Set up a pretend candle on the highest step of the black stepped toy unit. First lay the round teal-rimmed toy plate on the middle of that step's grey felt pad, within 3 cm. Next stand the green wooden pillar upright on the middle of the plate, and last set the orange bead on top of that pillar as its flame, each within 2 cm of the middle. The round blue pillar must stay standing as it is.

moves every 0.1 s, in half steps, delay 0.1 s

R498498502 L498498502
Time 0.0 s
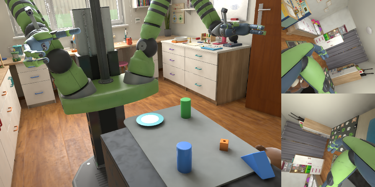C521 R446516395588497452456533416118t515472641i523610644m506610644e361457504 L594525470462491408409486539118t515527641i523390644m506390644e542459570

R502506504500498504500
R510516506498494508500
R522534511496488516500
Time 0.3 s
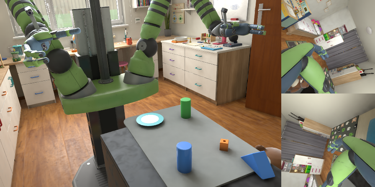C521 R446516395588497453456533416118t515472641i523610644m506610644e361457504 L594525470462491408409486539118t515527641i523390644m506390644e542459570

R534550515495484524500
R543562519495480530500
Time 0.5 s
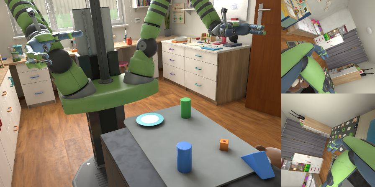C521 R447518396589500455457530415118t515472641i523610644m506610644e362457502 L594525470462491408409486539118t515527641i523390644m506390644e542459570

R547568521493478534500
R549570521493476536500
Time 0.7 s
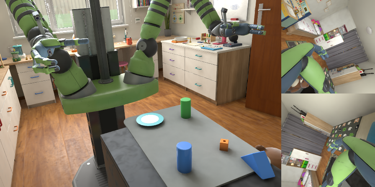C521 R451524398591507460460525412118t515472641i523610644m506610644e363457499 L594525470462491408409486539118t515527641i523390644m506390644e542459570

R549570523493476536500
R549572523493478534500
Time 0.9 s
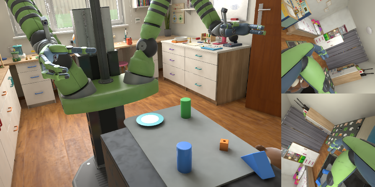C521 R455531400593516466463519409118t515472641i523610644m506610644e365457494 L594525470462491408409486539118t515527641i523390644m506390644e542459570

R551572524493478534500
R551572524493476534500
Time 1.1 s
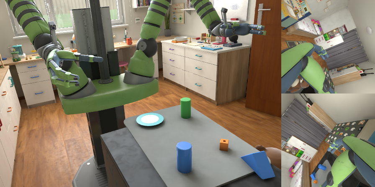C521 R460537402593525472468514406118t515472641i523610644m506610644e368457489 L594525470462491408409486539118t515527641i523390644m506390644e542459570

R551570522493476536500
R551570522493476536500
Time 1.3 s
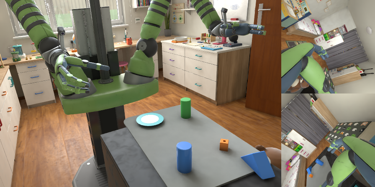C521 R464544404591534478473509404118t515472641i523610644m506610644e371457484 L594525470462491408409486539118t515527641i523390644m506390644e542459570

R553570524493478536500
R553570524493478534500
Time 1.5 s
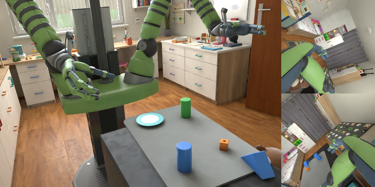C521 R469551406588544483479504402118t515472641i523610644m506610644e374458479 L594525470462491408409486539118t515527641i523390644m506390644e542459570

R553570524493476534500
R553570522493476534500
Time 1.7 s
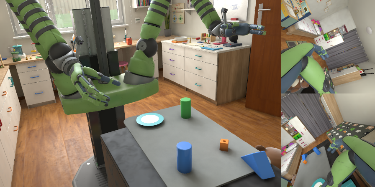C521 R473558408584553488486501401118t515472641i523610644m506610644e378459475 L594525470462491408409486539118t515527641i523390644m506390644e542459570

R551568522493478534500
R545560521495482530500
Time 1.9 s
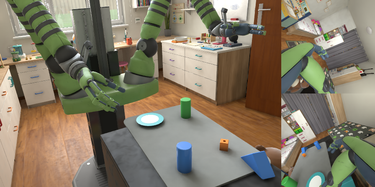C521 R478564410579561493493497400118t515472641i523610644m506610644e383460470 L594525470462491408409486539118t515527641i523390644m506390644e542459570

R535546517497486522500
R520528511498490514500 L498498502
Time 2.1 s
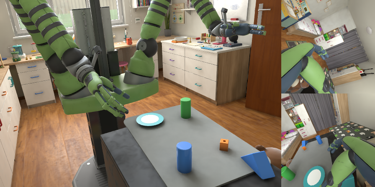C521 R482570412573568496499495400118t515472641i523610644m506610644e388461466 L594525470462491408409486539118t515527641i523390644m506390644e542459570

hold
R502504504
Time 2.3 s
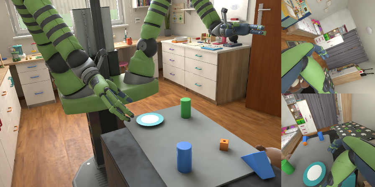C521 R484574413570572498503495400118t515472641i523610644m506610644e391462464 L594525470462491408409486539118t515527641i523390644m506390644e542459570

R498500502
hold
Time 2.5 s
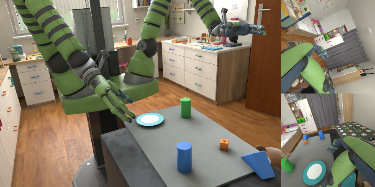C521 R484575414569573499504495400118t515472641i523610644m506610644e392462464 L594525470462491408409486539118t515527641i523390644m506390644e542459570

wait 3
R498498502
R496496502
hold
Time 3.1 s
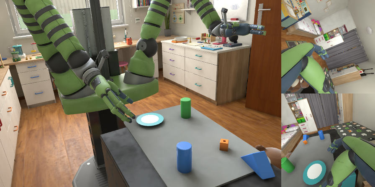C521 R484575414569572499504495400118t515472641i523610644m506610644e392462464 L594525470462491408409486539118t515527641i523390644m506390644e542459570

hold
hold
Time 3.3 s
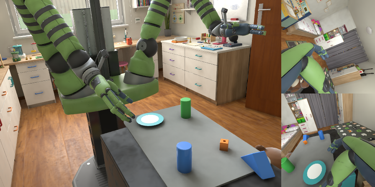C521 R484574414569572499504495400118t515472641i523610644m506610644e391462464 L594525470462491408409486539118t515527641i523390644m506390644e542459570

R510504502t500503501i500497500m500497500
R522510501t500504502i500495500m500495500
R540518503i500495500m500495500
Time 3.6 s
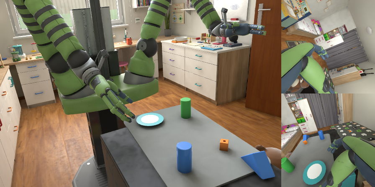C521 R484574414569572499504495400118t515473641i523610644m506610644e392462464 L594525470462491408409486539118t515527641i523390644m506390644e542459570

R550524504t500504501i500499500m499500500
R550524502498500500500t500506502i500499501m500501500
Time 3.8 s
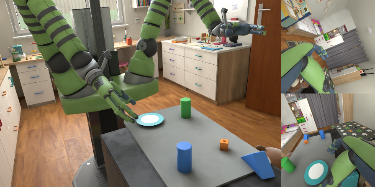C521 R487576414569573499504495400115t515476642i523606644m506606644e395463462 L594525470462491408409486539118t515527641i523390644m506390644e542459570

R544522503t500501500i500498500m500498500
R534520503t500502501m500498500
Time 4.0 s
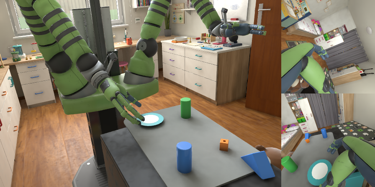C521 R492578414569573499504495400112t515479643i523606644m506607644e400464459 L594525470462491408409486539118t515527641i523390644m506390644e542459570

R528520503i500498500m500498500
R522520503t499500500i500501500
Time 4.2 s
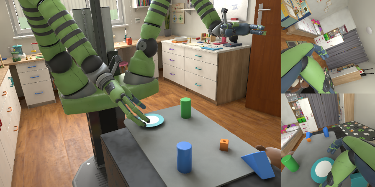C521 R495580414569573499504494400110t515479643i523603644m506605644e403466457 L594525470462491408409486539118t515527641i523390644m506390644e542459570

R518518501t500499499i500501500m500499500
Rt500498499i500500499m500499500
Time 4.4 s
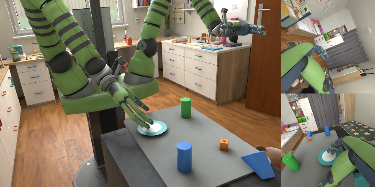C521 R498582414569573498504494400109t515480644i523603644m506605644e406467456 L594525470462491408409486539118t515527641i523390644m506390644e542459570

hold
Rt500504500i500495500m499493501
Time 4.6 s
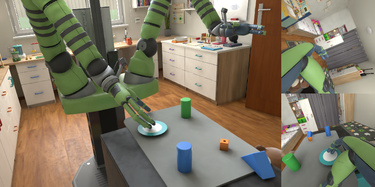C521 R499583414569572497504493400110t515479643i523604644m508605643e408467455 L594525470462491408409486539118t515527641i523390644m506390644e542459570

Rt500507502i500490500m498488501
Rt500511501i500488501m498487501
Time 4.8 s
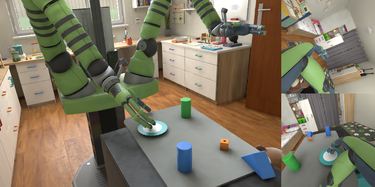C521 R499583414569572497504492400109t515480643i523602643m508604643e408468455 L594525470462491408409486539118t515527641i523390644m506390644e542459570

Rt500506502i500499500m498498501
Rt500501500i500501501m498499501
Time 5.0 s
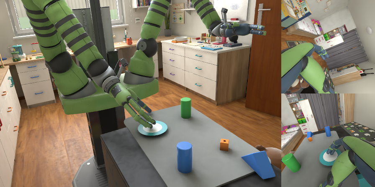C521 R499583413569572497504492400096t515486644i523594644m508599643e408468455 L594525470462491408409486539118t515527641i523390644m506390644e542459570

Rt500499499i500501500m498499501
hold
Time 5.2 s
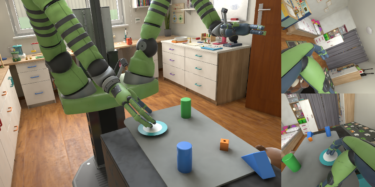C521 R499583414569572497504492400094t515488645i523596644m508599643e408468455 L594525470462491408409486539118t515527641i523390644m506390644e542459570

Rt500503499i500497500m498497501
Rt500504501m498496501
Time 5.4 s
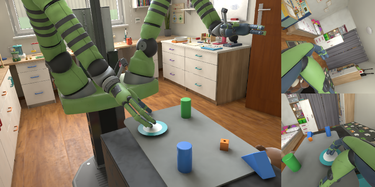C521 R499583414569572497504492400096t515485644i523594644m508599643e408468455 L594525470462491408409486539118t515527641i523390644m506390644e542459570

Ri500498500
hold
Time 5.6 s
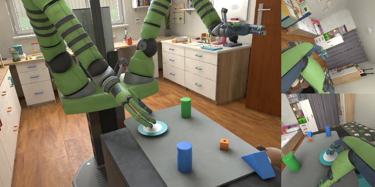C521 R499583414569572497504492400091t515490646i523593644m508599643e408468455 L594525470462491408409486539118t515527641i523390644m506390644e542459570

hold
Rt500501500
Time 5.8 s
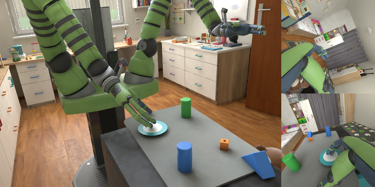C521 R499583414569572497504492400092t515488646i523592644m508598643e408468455 L594525470462491408409486539118t515527641i523390644m506390644e542459570

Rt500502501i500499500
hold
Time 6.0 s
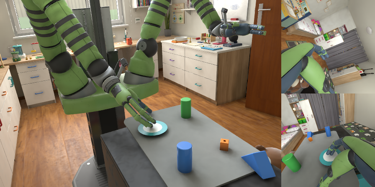C521 R499583414569572497504492400091t515489646i523592644m508598643e408468455 L594525470462491408409486539118t515527641i523390644m506390644e542459570

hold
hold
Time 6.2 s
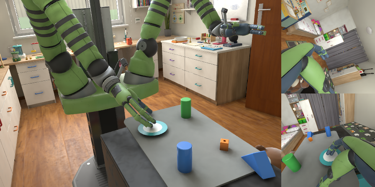C521 R499583414569572497504492400089t515490647i523591644m508598643e408468455 L594525470462491408409486539118t515527641i523390644m506390644e542459570

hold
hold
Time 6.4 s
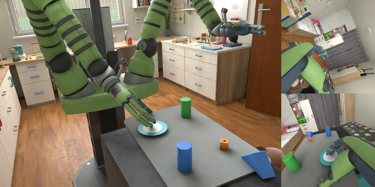C521 R499583414569572497504492400090t515490647i523591644m508597643e408468455 L594525470462491408409486539118t515527641i523390644m506390644e542459570

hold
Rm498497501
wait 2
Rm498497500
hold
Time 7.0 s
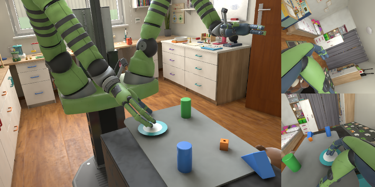C521 R499583414569572497504492400089t515490647i523591644m509597643e408468455 L594525470462491408409486539118t515527641i523390644m506390644e542459570

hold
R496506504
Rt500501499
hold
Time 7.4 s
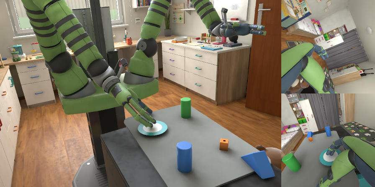C521 R499583414569572497504492400089t515490647i523591644m509597643e408468455 L594525470462491408409486539118t515527641i523390644m506390644e542459570

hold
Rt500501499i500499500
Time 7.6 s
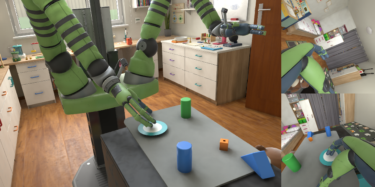C521 R499583414569572497504492400089t515490646i523591644m509597643e408468455 L594525470462491408409486539118t515527641i523390644m506390644e542459570

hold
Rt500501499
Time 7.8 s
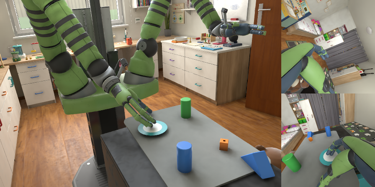C521 R499583414569572497504492400088t515490645i523591644m509596643e408468455 L594525470462491408409486539118t515527641i523390644m506390644e542459570

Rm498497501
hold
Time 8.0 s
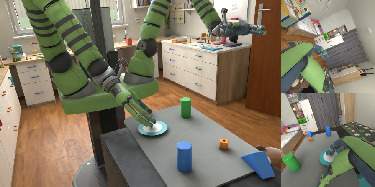C521 R499583414569572497504492400088t515490645i523590644m509596643e408468455 L594525470462491408409486539118t515527641i523390644m506390644e542459570

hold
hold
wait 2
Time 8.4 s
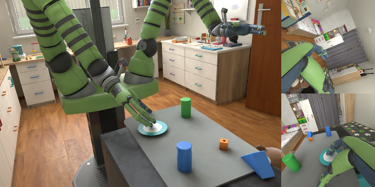C521 R499583414569572497504492400087t515491644i523590644m509596643e408468455 L594525470462491408409486539118t515527641i523390644m506390644e542459570

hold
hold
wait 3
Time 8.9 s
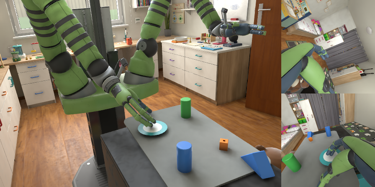C521 R499583414569572497504492400086t515491644i523590644m509595643e408468455 L594525470462491408409486539118t515527641i523390644m506390644e542459570

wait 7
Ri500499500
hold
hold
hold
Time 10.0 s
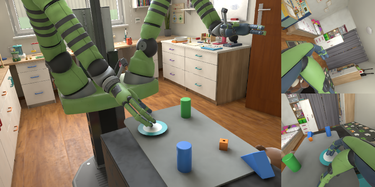C521 R499583414569572497504492400086t515491644i523590644m509595643e408468455 L594525470462491408409486539118t515527641i523390644m506390644e542459570

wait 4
Rt500501500
R496504502m498498501
R496492502t500499500i500501500
R496478498t500496501i500505500m498501501
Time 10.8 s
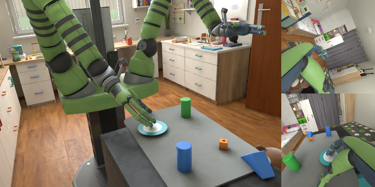C521 R499583414569572497504492400085t515492644i523590644m509595643e408468455 L594525470462491408409486539118t515527641i523390644m506390644e542459570

R493466482t500488499i500512500m498507501
R493460464t500487498i500514500m499511500
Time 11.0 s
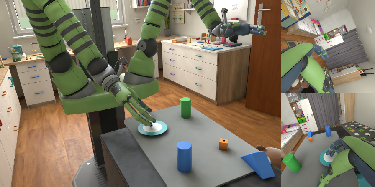C521 R499581414569573498504493400089t515490645i523593644m507595644e407467456 L594525470462491408409486539118t515527641i523390644m506390644e542459570

R490472446t500488497
R490484438t500494498
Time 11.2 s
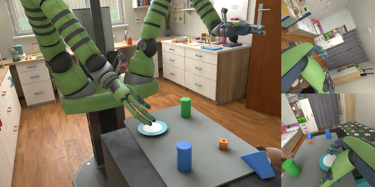C521 R499578410569573498504494400107t515481644i523603644m506603644e405466458 L594525470462491408409486539118t515527641i523390644m506390644e542459570

R490494442
R493496456500500498500
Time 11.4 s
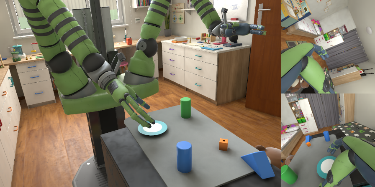C521 R498577405569573499504494400113t515477643i523605644m506605644e403466457 L594525470462491408409486539118t515527641i523390644m506390644e542459570

R493496474
R496498490
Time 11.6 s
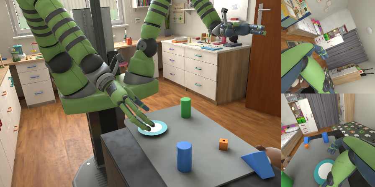C521 R498576401569572499504494400113t515477642i523605644m506605644e402467455 L594525470462491408409486539118t515527641i523390644m506390644e542459570

hold
hold
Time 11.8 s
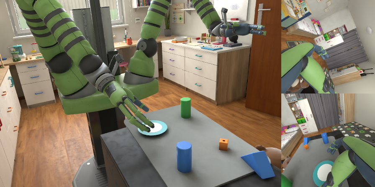C521 R497576400569572499504494400113t515477642i523605644m506605644e402467455 L594525470462491408409486539118t515527641i523390644m506390644e542459570

R504508502t500502501i500498500m500498500
R510516502t500506502i500499500m500499500
R514526502t500502501m500499500
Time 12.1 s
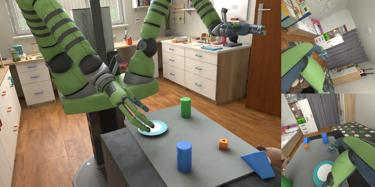C521 R498577400569572499504494400113t515477642i523605644m506605644e402467454 L594525470462491408409486539118t515527641i523390644m506390644e542459570

R514528502
R510528502t500498499
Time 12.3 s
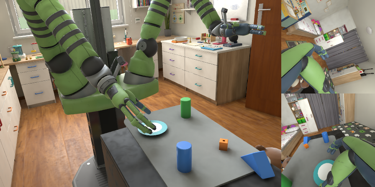C521 R499579400569572499504494400109t515480644i523604644m506604644e404469453 L594525470462491408409486539118t515527641i523390644m506390644e542459570

R506524502
R502516500
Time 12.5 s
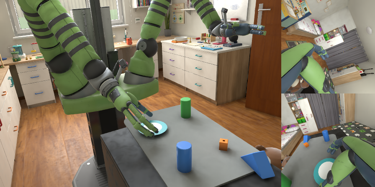C521 R500581400569572499504494400110t515479643i523604644m506604644e406470451 L594525470462491408409486539118t515527641i523390644m506390644e542459570

hold
hold
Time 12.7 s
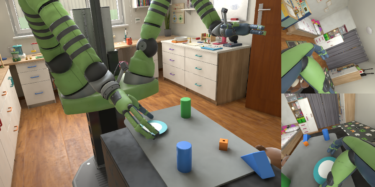C521 R501583400569572499504494400110t515479643i523604644m506604644e407471450 L594525470462491408409486539118t515527641i523390644m506390644e542459570

Rt500503500i500498500m500497500
Rt500507502i500493500m500492500
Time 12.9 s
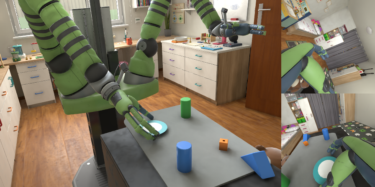C521 R501584400569572499504494400110t515478643i523604644m506604644e407471450 L594525470462491408409486539118t515527641i523390644m506390644e542459570

Rt500509502i500489500m500488500
Rt500510500i500489500m500490500
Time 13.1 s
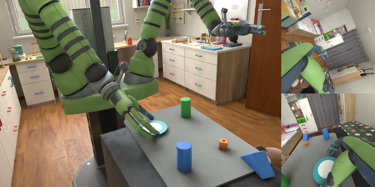C521 R501584400569572499504494400101t515483644i523599644m506598644e407471450 L594525470462491408409486539118t515527641i523390644m506390644e542459570

Rt500504502i500501500m500501500
Rt500493498i500499500m500499500
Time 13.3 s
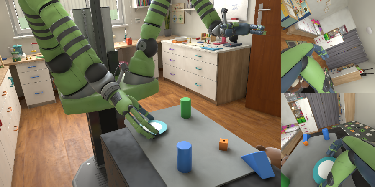C521 R501584400569572499504494400088t515489644i523592644m506593644e407471450 L594525470462491408409486539118t515527641i523390644m506390644e542459570

Rt500496499m500499500
Rt500502499i500495500m500496500
